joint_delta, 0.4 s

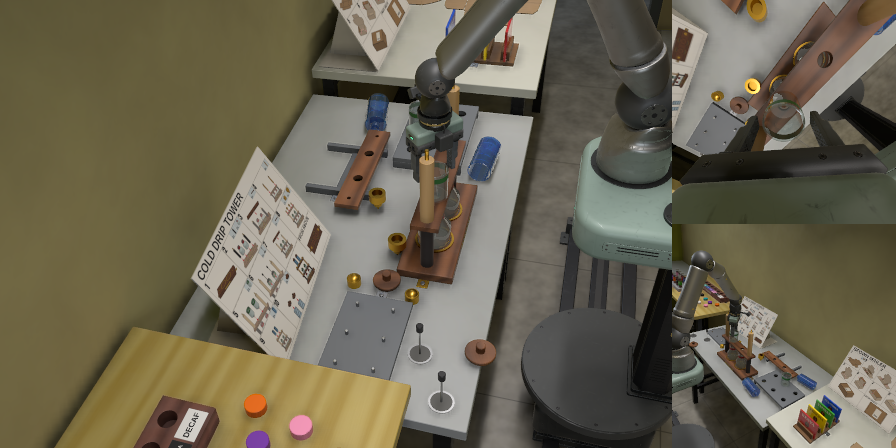R joints -16 20 2 122 -1 38 64, 436 128 230, 0 0 -100, -70 -71 0, 74. Torso joints 538. Camera 178 1348 1217, 28 -69 -67, -95 -30 -8

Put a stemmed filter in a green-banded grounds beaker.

R574479503437501583333500
